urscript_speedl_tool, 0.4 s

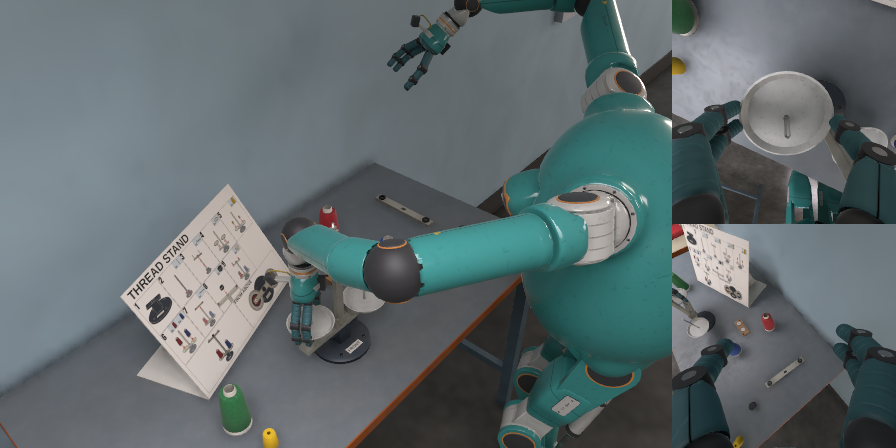R 136 654 1470, -70 70 -14, -19 0 98, 114, tips 0 -66 146, 12 65 147, -12 65 146. L -104 948 898, 0 100 1, 22 -1 98, 96, tips 0 60 146, 12 -53 146, -12 -53 146. Base. Camera 1088, -3 61 79, 100 5 0

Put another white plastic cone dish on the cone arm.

speedl(in_tool([0.000, 0.000, 0.000, 0.00, 0.00, 0.00]), a=5) # right
rq_move(24) # right
set_thumb([0.000, 0.000, 0.000]) # right
set_index([0.000, 0.000, 0.000]) # right
set_middle([0.000, 0.000, 0.000]) # right
speedl(in_tool([0.000, -0.001, 0.090, 0.00, 0.00, 0.00]), a=5) # left
rq_move(90) # left
set_thumb([0.000, 0.000, 0.000]) # left
set_index([0.000, 0.000, 0.000]) # left
set_middle([0.000, 0.000, 0.000]) # left
set_base([0.000, 0.000, 0.000])
